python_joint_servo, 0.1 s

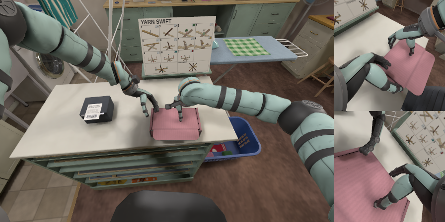R joints 71 35 -69 98 75 -90 92, 494 -22 66, -16 -1 -99, 96 23 -16, 79, tips 13 -7 103, 18 80 106, 3 90 105. L joints 118 39 -147 91 11 42 144, 456 89 111, -65 -39 -65, -76 42 50, 59, tips 13 -3 105, 18 -75 106, 3 -75 106. Torso joints 289. Base. Camera 114 5 551, 62 4 -78, 6 -100 0
right.servo_j([1.231, 0.603, -1.199, 1.711, 1.310, -1.570, 1.611])
right.gripper.move(0.079)
right.move_thumb(0.013, -0.007, 0.103)
right.move_index(0.018, 0.080, 0.106)
right.move_middle(0.003, 0.090, 0.105)
left.servo_j([2.063, 0.675, -2.558, 1.586, 0.194, 0.727, 2.505])
left.gripper.move(0.059)
left.move_thumb(0.013, -0.003, 0.105)
left.move_index(0.018, -0.075, 0.106)
left.move_middle(0.003, -0.075, 0.106)
torso.move(0.289)
base.move(0.000, 0.000, 0.000)

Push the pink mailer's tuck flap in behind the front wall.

right.servo_j([1.231, 0.604, -1.200, 1.720, 1.308, -1.575, 1.620])
right.gripper.move(0.077)
right.move_thumb(0.012, -0.005, 0.103)
right.move_index(0.018, 0.077, 0.107)
left.servo_j([2.089, 0.762, -2.533, 1.689, 0.163, 0.635, 2.496])
left.gripper.move(0.053)
left.move_thumb(0.013, -0.006, 0.105)
left.move_index(0.018, -0.072, 0.106)
left.move_middle(0.003, -0.071, 0.106)
